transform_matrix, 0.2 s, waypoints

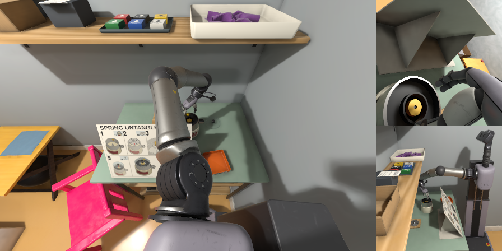R 86 -575 166, -1 0 -100, 82 57 0, 60, tips 12 3 104, 20 76 105, 6 76 105, -8 34 55. Base. Head -86 52. Camera 55 -78 693, 5 -62 -78, -100 -7 0
matrix: -0.570 0.822 -0.007 0.086 0.822 0.570 0.001 -0.575 0.005 -0.005 -1.000 0.166; gripper: 0.060; thumb: 0.012 0.003 0.104; index: 0.020 0.076 0.105; middle: 0.006 0.076 0.105; ring: -0.008 0.034 0.055
base: 0.000 0.000 0.000
head: -1.497 0.900

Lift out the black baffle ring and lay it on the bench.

matrix: -0.570 0.822 0.002 0.085 0.822 0.570 0.003 -0.575 0.001 0.003 -1.000 0.145; gripper: 0.061; index: 0.020 0.075 0.105
